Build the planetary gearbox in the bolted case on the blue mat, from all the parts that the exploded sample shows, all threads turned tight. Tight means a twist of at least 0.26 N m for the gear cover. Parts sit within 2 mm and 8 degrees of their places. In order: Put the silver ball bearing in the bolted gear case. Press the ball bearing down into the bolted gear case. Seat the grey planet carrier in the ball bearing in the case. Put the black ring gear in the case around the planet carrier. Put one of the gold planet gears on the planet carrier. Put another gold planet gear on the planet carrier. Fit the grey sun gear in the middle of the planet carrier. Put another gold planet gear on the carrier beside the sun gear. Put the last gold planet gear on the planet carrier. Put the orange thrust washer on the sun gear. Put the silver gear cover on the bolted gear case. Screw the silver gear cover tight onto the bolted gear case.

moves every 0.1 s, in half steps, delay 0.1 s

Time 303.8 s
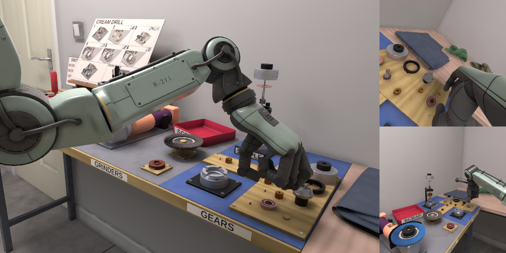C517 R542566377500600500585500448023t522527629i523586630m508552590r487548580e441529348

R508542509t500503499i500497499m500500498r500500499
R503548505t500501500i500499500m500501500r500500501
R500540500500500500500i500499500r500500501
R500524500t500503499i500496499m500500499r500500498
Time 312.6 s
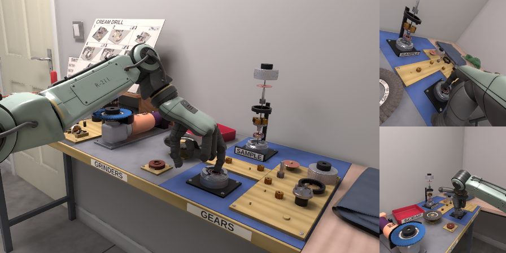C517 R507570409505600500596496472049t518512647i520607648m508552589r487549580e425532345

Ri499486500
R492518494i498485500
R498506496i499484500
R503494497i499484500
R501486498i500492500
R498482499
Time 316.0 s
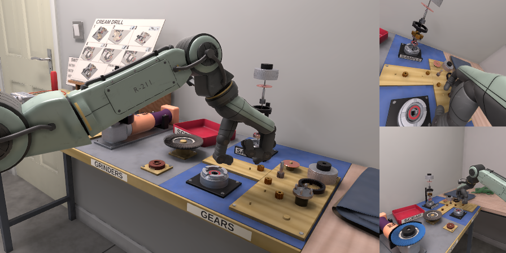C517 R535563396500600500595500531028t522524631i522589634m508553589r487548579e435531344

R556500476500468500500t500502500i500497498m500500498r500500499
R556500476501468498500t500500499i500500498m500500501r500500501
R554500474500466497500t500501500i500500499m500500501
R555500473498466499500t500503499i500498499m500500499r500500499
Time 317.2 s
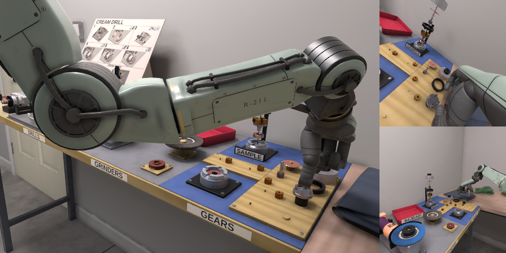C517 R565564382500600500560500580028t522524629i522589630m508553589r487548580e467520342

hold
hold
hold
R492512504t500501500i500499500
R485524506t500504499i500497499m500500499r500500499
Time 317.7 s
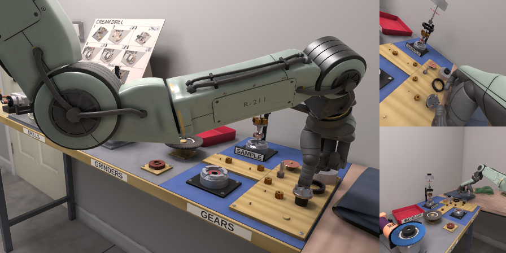C517 R564564383500600500560500580028t522524629i522589630m508553589r487548580e466520342

R486534504t500502500i500499500m500500501r500500501
R495536503t500502500i500498500m499500500r500500499
R499530502t500499500i500500501m500500501r500500501
R500518500t501500500
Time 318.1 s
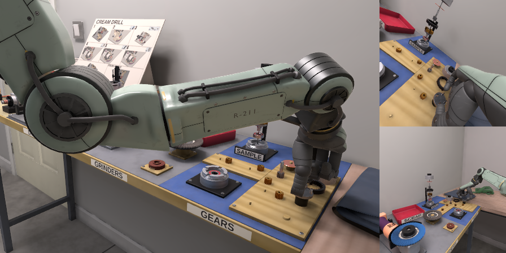C517 R562571384500600500560500580024t522526629i522587630m508553589r487548579e464522342

R498508499
hold
R500500500
Rt499500500
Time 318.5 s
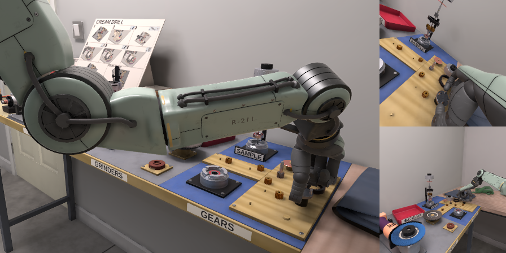C517 R562573384500600500560500580024t523526629i522587631m508553590r487548580e463522342

Rt499502500i500498500
Rt500505500i501495500
Rt500505500i501495500
Ri501495500
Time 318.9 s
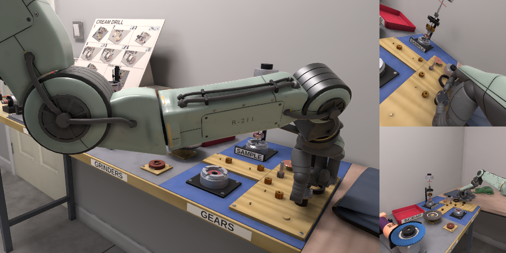C517 R562573384500600500560500580019t522529629i523583631m508553590r487548580e463522342

Rt500499499i500498499
Rt500503498i500494497m500500497r500500497
Rt501508497i501491496m500499496r500500496
Rt501511497i502490497
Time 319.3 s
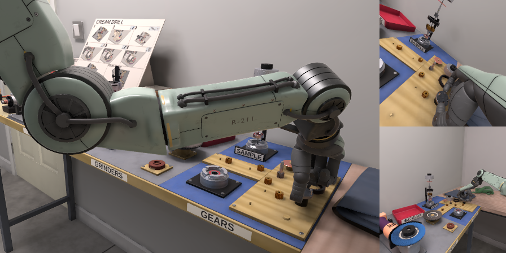C517 R562573384500600500560500580019t522529629i523582630m508552587r487548578e463522342

Rt501512496i502489496m500500496r500500496
Rt500508497i501492497m500500496
R500500500t500505498i500495498m500500496r500500497
R500490500m500500496r500501497
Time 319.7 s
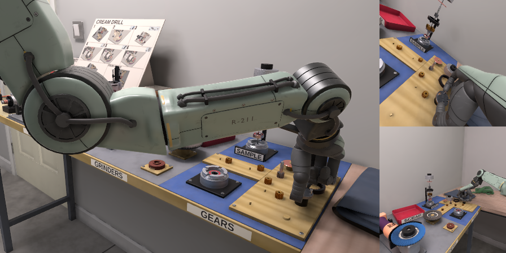C517 R562573384500600500560500580019t522529629i523582630m508552583r487549574e463522342

R500480500m500500496r500501497
R500472500m500500496r500501497
R496468502m500500497r500501497
R487468507t500506498i501493498m500501498r500501497
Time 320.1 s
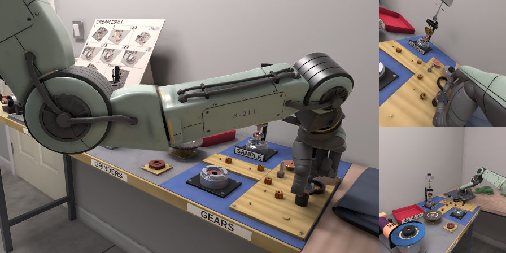C517 R562567384500600500560500580019t522529629i523582630m508552578r487550570e464522342

R472474513t500507497m500501498
R446484526t500508497i501491497m500502498r500501498
R423490538t501510496i502490496r500501499
R408496544i502489495
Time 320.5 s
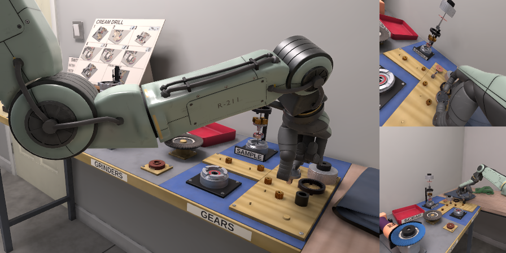C517 R551563389500600500560500580019t522530629i523582631m508554576r486551567e455526343

R403498547t501511496i502488495
R403500547
R407500545
R420502538
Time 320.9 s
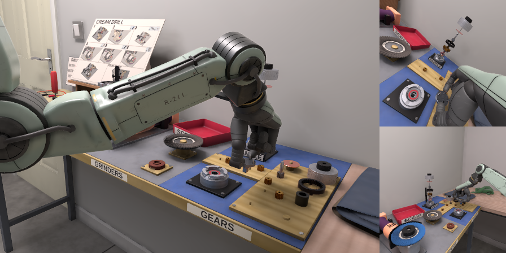C517 R529563399501600500560500580020t523530629i523582631m508554575r487551567e438531343

R436504531
R458508520
R478508511
R491506505
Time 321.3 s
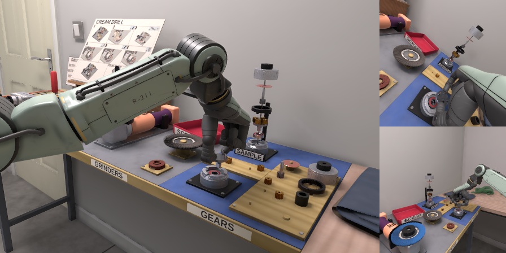C517 R519564404500600500560500580020t523530629i523582631m508554575r487551567e431532341

hold
hold
R500498500
hold
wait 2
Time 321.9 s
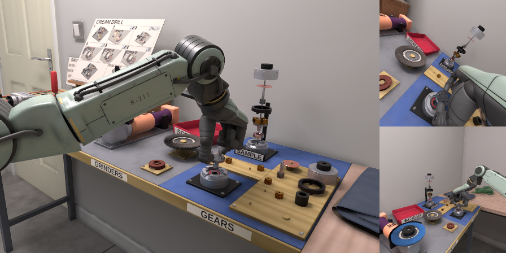C517 R519565404500600500560500580020t523530629i523582631m508554575r487551567e430532341

R496508499
R494518498500502497500
R496520499
R497516500
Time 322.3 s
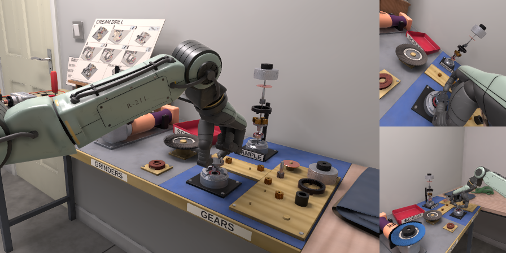C517 R518568404501600500561499579020t523530629i523582631m508554575r487551567e428532340

R500514500
R500512500
R498510499
hold
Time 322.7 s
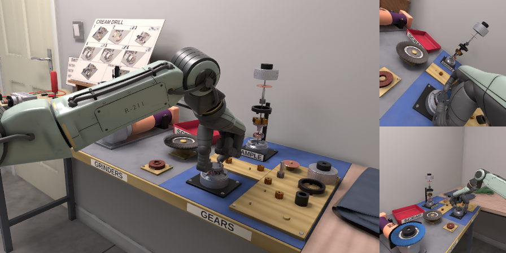C517 R518570404501600500561499579020t523530629i523582631m508554575r487551567e428532340

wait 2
R498502499t500506498i501494498
R500500500t499500500i500499500
R501498498499512502500t500499500i500501500
R504496498500524503500
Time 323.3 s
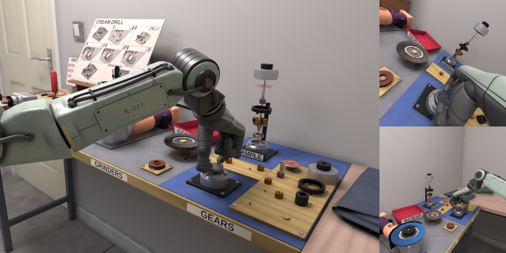C517 R518570404501600500562500579020t522530629i523582631m508554575r487551567e428532340

R503492500502530501500t501498500i500502500
R500490500500534500500t500498500
R498492499500536500500t500498500i500502500m500500501r500499501
R498496499500536500500t500499500m500499506r500498506
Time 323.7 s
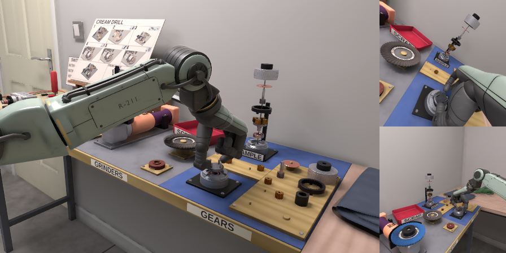C517 R518568404500600500579500561023t523527629i523584631m508554575r487551567e425532339

R500498500498534499500m500498509r500497508
R500498500498532499500t500501500m500498509r500497508
R500500500500520500500m500500507r500499506
Rm500500505r500500504
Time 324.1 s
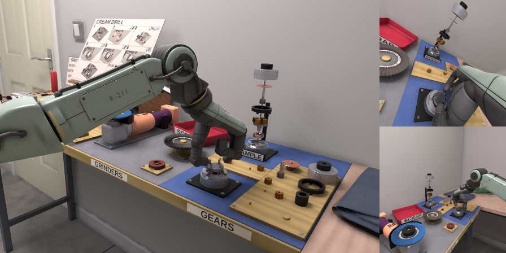C517 R518568404500600500592500540023t523527629i523585631m508552585r487548576e424532340

Rm500500504r500501503
R500498500500500500500
hold
R499500502500502500500t500502500i500498500
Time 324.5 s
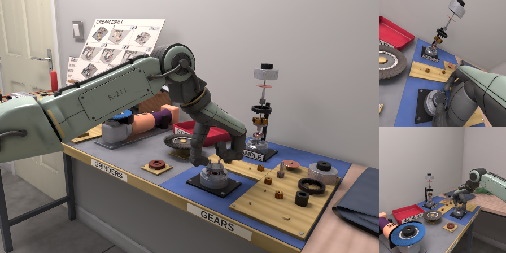C517 R518568404500600500592500539022t523528629i523585631m508552589r487549579e424532340

R497500500500516500500t500505500i501494500
R498500499500530500500t500508500i501491500
R498502499498534499500t500510500i501494500
R499502502498530499500i500494500
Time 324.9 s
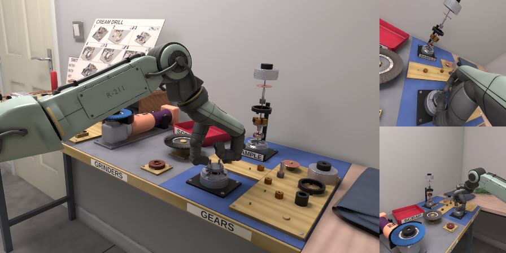C517 R518568404500600500597500524013t523533629i523578631m508552590r487549579e425532340

R499502502500518500500t500496499i500498499
Rt500500497i501492496m500500497r500500498
Rt499496500i500498500m500501500r500500501
R500504500t500502501i500501501m500500501r500500501
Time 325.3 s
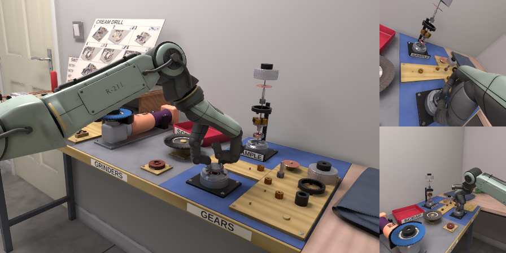C517 R518568404500600500599500513008t523536628i524572629m508552588r487549579e425532341

R500510500500502500500t499503501r500500501
R500514500500504500500t500504500
R500516500500504500500t500505497i501493497m500500498r500500498
R498518499499504502500t501511495i502486494m500499496r500500496
